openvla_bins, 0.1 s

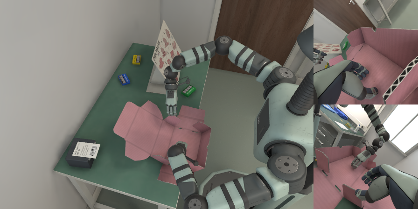R 94 36 1186, 16 76 63, -19 65 -73, 26, tips 13 20 104, 17 58 105, 3 59 105, -10 59 102. L 125 253 1145, -2 68 74, -29 70 -65, 40, tips 13 -13 104, 18 -66 105, 4 -66 105, -10 -66 102. Base. Camera 1830, 0 -65 -76

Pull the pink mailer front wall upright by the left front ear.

130 128 128 128 125 123 85 128 128 128 128 128 128 128 128 128 128 128 128 128 128 128 128 128 128 133 128 128 128 128 128 128 128 128 128 128 128 128 128 128 128
